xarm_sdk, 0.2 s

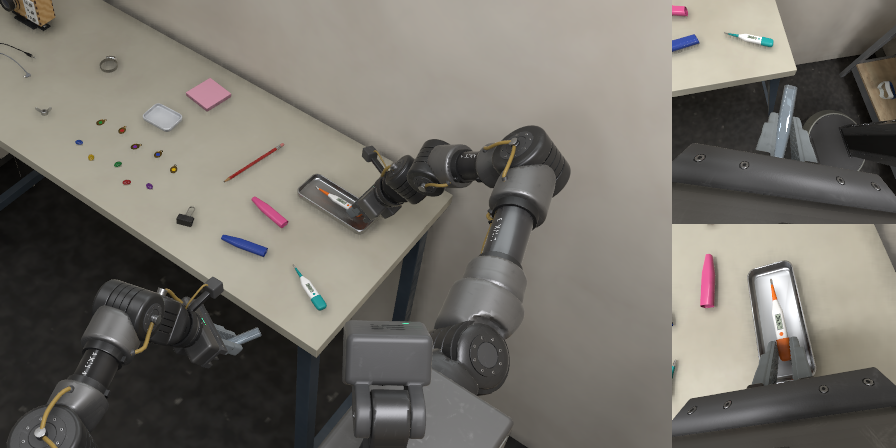R 502 -655 829, 55 -2 -83, -3 -100 0, 17. L 460 -203 916, -26 -54 -80, -90 43 0, 18. Camera -122 399 2280, 34 -53 -78, -81 -59 5
right.set_servo_cartesian([502.3, -654.8, 829.0, -179.9, -33.5, -1.9])
right.set_gripper_position(134)
left.set_servo_cartesian([460.3, -202.9, 915.7, 179.9, -37.1, -115.7])
left.set_gripper_position(139)

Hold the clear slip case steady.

right.set_servo_cartesian([502.4, -655.1, 820.6, -179.8, -33.4, -1.9])
right.set_gripper_position(250)
left.set_servo_cartesian([460.1, -202.8, 915.8, 179.9, -37.2, -115.7])
left.set_gripper_position(0)
